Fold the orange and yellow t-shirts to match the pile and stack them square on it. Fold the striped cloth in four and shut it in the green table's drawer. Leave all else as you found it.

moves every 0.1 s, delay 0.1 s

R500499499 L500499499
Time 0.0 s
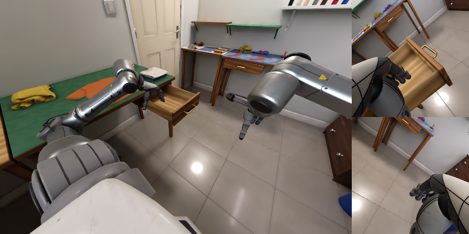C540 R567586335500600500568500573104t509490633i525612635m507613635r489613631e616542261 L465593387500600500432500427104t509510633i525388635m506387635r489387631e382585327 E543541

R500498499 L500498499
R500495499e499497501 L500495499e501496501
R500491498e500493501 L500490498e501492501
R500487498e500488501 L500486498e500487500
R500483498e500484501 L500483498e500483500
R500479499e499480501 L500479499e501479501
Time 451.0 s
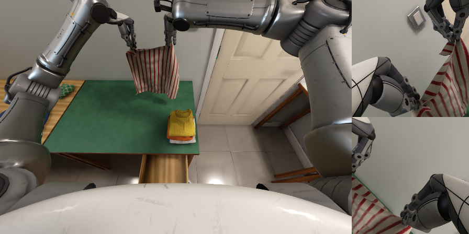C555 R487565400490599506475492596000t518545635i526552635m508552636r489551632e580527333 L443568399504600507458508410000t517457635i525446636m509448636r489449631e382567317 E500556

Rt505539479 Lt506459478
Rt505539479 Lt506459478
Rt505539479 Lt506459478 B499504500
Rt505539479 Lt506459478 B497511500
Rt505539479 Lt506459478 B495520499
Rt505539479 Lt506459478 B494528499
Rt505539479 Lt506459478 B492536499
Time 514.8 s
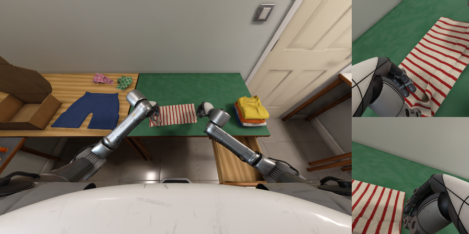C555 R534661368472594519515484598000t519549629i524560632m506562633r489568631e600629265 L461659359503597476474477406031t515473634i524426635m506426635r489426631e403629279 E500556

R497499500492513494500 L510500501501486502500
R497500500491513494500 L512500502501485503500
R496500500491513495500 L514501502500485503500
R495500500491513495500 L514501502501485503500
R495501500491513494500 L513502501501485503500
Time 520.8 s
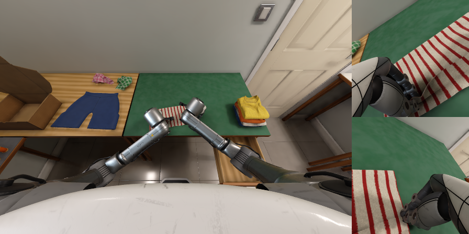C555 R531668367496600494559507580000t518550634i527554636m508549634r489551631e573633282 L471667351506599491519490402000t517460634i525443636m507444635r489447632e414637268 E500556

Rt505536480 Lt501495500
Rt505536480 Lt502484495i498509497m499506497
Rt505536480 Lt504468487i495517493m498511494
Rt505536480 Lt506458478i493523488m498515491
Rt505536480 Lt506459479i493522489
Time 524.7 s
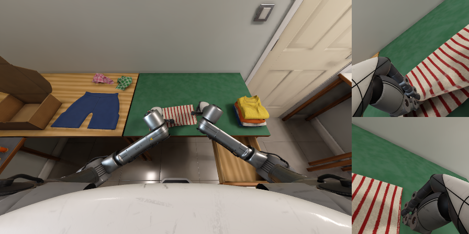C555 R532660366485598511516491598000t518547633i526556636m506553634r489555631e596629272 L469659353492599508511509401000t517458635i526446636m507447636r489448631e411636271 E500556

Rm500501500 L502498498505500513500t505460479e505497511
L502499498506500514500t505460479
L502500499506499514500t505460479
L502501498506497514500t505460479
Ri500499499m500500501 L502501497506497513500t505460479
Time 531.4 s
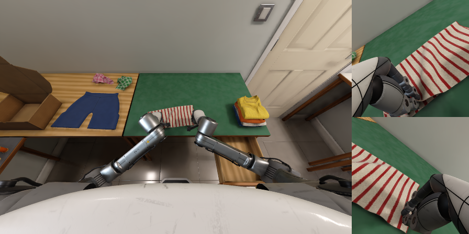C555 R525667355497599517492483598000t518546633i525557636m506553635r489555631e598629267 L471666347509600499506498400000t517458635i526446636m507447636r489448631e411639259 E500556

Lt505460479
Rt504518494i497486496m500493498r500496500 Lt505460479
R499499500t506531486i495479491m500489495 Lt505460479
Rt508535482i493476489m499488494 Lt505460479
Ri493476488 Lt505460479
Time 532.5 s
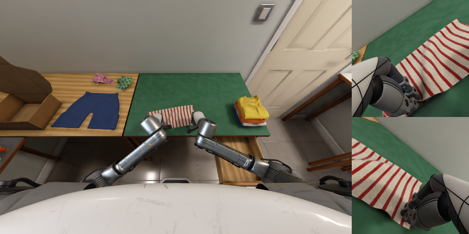C555 R526669355498598518490482598000t519551633i526556636m508551635r489551631e599630266 L471667346507600500508500400000t517458635i526446636m507447636r489448631e412640258 E500556

R500502499t504534481 L500500499t505460479
Rt504534481 Lt505460479
Rt504534481 Lt505460479
Rt504534481 Lt505460479
Rt504534481 Lt505460479
Rt504534481 L500499499t505461480m498513493
R500501499500498500500t504534481 L500499496t503470486i495515493m499507495r500496500
R500499499500496500500t504534481 L501499493t500492495i499498499m499493498r500488501
R501498499500493500500t504534481 L501498493t498510499i500485500m500484499r500485500
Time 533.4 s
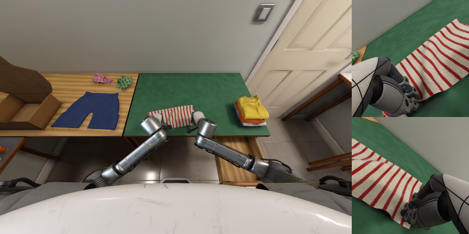C555 R525669354498598518488482598000t519551633i526556636m508551635r489551631e600629266 L472667345507600500508500400000t517457635i526446636m508446636r489446631e412640257 E500556

R501499498500491500500t504534481 L501497495t498514500i499483500m499483500r500484500
R501499497500490500500t504534481 L501495496t497515501i499485499r500491499
R500499496499489500500t504534481 L500494497t499506500i499494500m499496500r500495500
R500499497499489500500t504534481 L500494498t500501500i500499500
R500499498500490500500t504534481 L499494498
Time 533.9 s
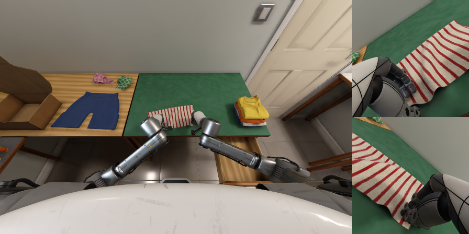C555 R526669353495599516472483595000t519551633i526557636m508551635r489551631e606624268 L472665343507600500508500400027t515471634i525427635m506428635r489428631e413640256 E500556

R501499498500494500500t504534481 L499494498499504500500
R500500498500497500500t504534481 L497494498498508500500
Rt504534481 L496494499498510500500
R499501499t504534481 L495494499498510500500
R500502499t504534481 L494494499498509500500e483493510
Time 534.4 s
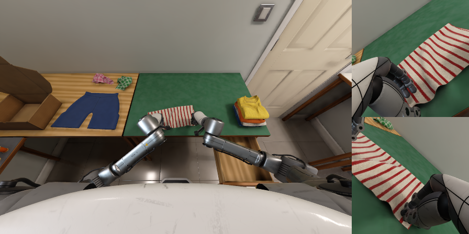C555 R526669353494599516465483592000t519551633i526557636m508551635r489551631e608622269 L471663343506600497497497400026t515470634i525428635m506428635r489428631e408638259 E500556

Rt504534481 L494495499498508500500
R500503499t504534481 L496497499499505500500
Rt504534481 L498498499
Rt504534481
Rt504534481
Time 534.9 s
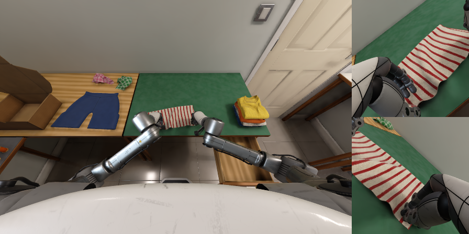C555 R526669353494598516465483592000t519551634i526557636m508551635r489551631e609622269 L469661343506600495488496401026t515470634i525428635m506428635r489428631e404636261 E500556

Rt504534481
R500502498t504534481
Rt504534481
R500501499t504534481
Rt504534481
R502501499t504534481
R503501499t504534481
R504501500t504534481
R504501501t504534481
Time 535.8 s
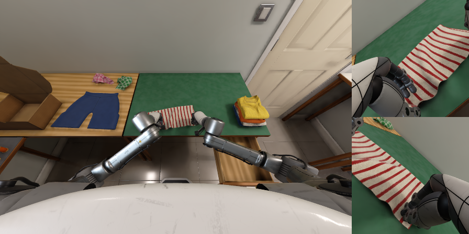C555 R526669353494598516465483592000t519551634i526557637m508551635r489551631e609622269 L469661343506600495488495401026t515470634i525428635m506428635r489428631e404636261 E500556

R505501501t504534481
R505501501t504534481
R504501500t504534481
R504501500t504534481
R503501500t504534481
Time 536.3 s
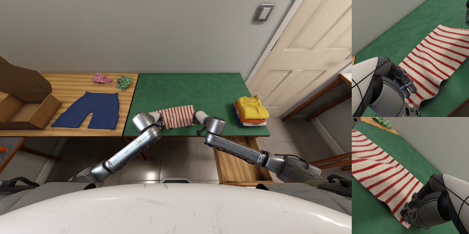C555 R528669354494599516465483592000t519551634i526557637m508551635r489551631e610621269 L469661343506600495488495401026t515470634i525428635m506428635r489428631e403636261 E500556

Rt504534481
Rt504534481
Rt504534481
Rt504534481
Rt504534481 L496500500503501500500
Rt504534481 L491502500506502500500
Rt504534481 L488505499510502499500
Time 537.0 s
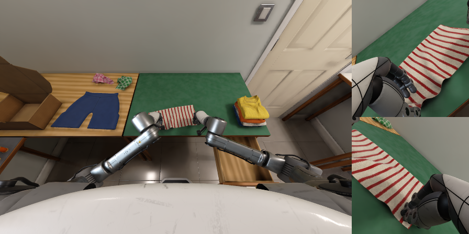C555 R529669354494599516465483592000t519551634i526557637m508551635r489551631e611621268 L467662343506600498487499401026t515470634i525428635m506428635r489428631e401636259 E500556

Rt504534481 L488507498512502499500
Rt504534481 L491509498511502499500
Rt504534481 L494510499508502499500
Rt504534481 L496511500506501499500
Rt504534481 L498510499
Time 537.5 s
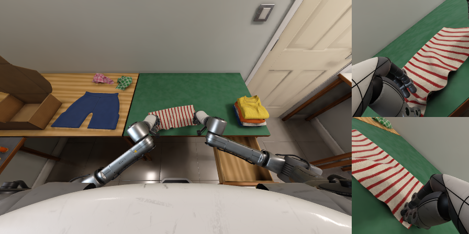C555 R529669354494598516465483592000t519551634i526557637m508551635r489551631e611621269 L464665344507599513484514402026t515470634i525428635m506428635r489428631e397636250 E500556

Rt504534481 L499506499502500500500
Rt504534481 L500502499
Rt504534481
Rt504534481
Rt504534481
Rt504534481
Rt504534481
Rt504534481 L501499500
Rt504534481
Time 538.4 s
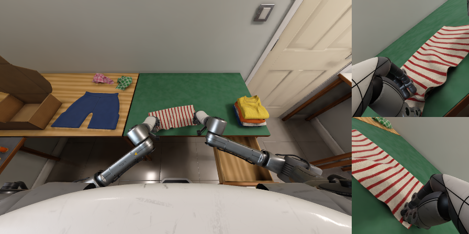C555 R529669354494599516465483592000t519551634i526557637m508551635r489551631e611621269 L463668344507598516484517403026t515470634i525428635m506428635r489428631e397636247 E500556

Rt504534481
Rt504534481
Rt504534481
Rt504534481
Rt504534481 L500501499
Rt504534481 L500502500
Rt504534481 L500502500
Rt504534481 L500501500
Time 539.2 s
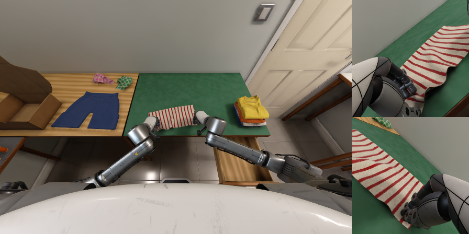C555 R529669354494599516465483592000t519551634i526557637m508551635r489551631e611621269 L464668344507598516484517403026t515470634i525428635m506428635r489428631e397636247 E500556

Rt504534481 L500502499
Rt504534481 L499502499
Rt504534481 L497502499
Rt504534481 L495502499
Rt504534481 L494502499
Rt504534481 L494502498t499503501
Rt504534481 L493502498
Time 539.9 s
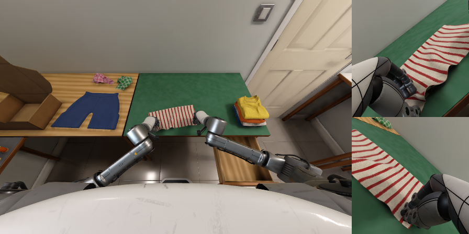C555 R529669354494598516465483592000t519551634i526557637m508551635r489551631e611621269 L462669344508599516484517403024t516468634i525428635m506428635r489428631e396636246 E500556

Rt504534481 L493502498
Rt504534481 L493502498t499505501
Rt504534481 L493502498t499506501
Rt504534481 L493503498t499507501
Rt504534481 L493503498
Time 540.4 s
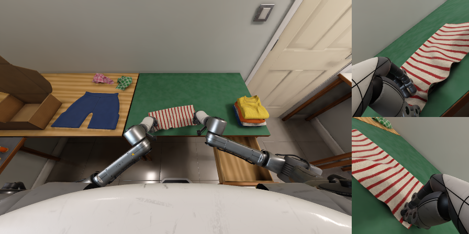C555 R529669354494598516465483592000t519551634i526557637m508551635r489551631e611621269 L459669343508598516484517403023t516467634i525428635m506428635r489428631e394635245 E500556

Rt504534481 L493503498t499507502
Rt504534481 L493503498t499508502
Rt504534481
Rt504534481 Lt498509501
Rt504534481
